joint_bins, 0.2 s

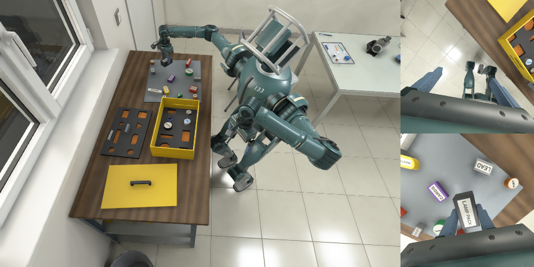R joints 115 101 -110 80 -95 94 -38, 294 -656 112, 0 0 -100, 32 -95 0, 42. L joints 133 56 -100 115 -57 103 -119, 348 230 323, 0 0 -100, 0 -100 0, 110. Torso joints 349. Base. Camera 772 586 1107, -31 -48 -82, -87 49 4

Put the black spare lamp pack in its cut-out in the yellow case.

143 130 127 158 127 143 147 85 128 128 128 128 128 128 128 255 128 128 128 128
